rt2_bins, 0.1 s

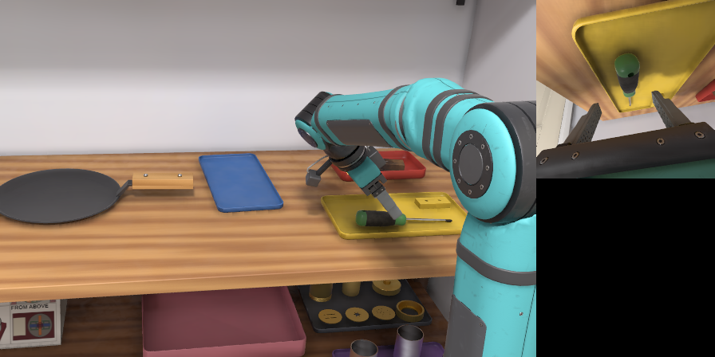R 638 58 63, 20 -61 -77, 95 31 0, 82. Camera -545 247 636, 91 3 -42, 6 -100 6

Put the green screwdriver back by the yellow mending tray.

0 119 127 144 126 126 150 14
